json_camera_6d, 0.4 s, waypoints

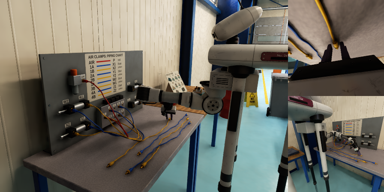R 202 174 1606, 14 73 67, -95 -8 29, 26. Base. Camera 1443, 1 -97 -24
{"arm": {"position": [0.202, 0.174, 1.606], "rotation": [-0.269, 0.679, -0.683, -0.953, -0.083, 0.293], "gripper": 0.026}, "base": [0.000, 0.000, 0.000]}

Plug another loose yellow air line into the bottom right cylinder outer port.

{"arm": {"position": [0.203, 0.182, 1.607], "rotation": [-0.271, 0.676, -0.685, -0.952, -0.083, 0.296], "gripper": 0.000}, "base": [0.000, 0.000, 0.000]}
